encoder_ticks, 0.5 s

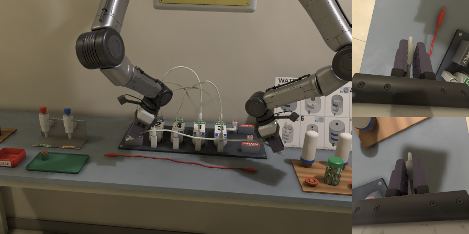R joints -29 38 -53 106 -11 -89 -11, 4 -285 100, -10 -48 -87, -98 22 -1, 12. L joints -53 6 -21 110 -40 -80 -44, -27 229 134, -11 51 -85, 98 19 -1, 13. Torso joints 633. Base. Camera -1172 -33 678, 92 9 -38, 11 -99 2
1720,2475,1441,3255,1918,1033,1917,12,1442,2118,1808,3305,1592,1133,1543,13,633,0,0,2048

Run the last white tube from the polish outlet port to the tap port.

1730,2499,1560,3450,2082,1006,1957,0,1441,2198,1907,3500,1906,1131,1436,0,633,0,0,2048
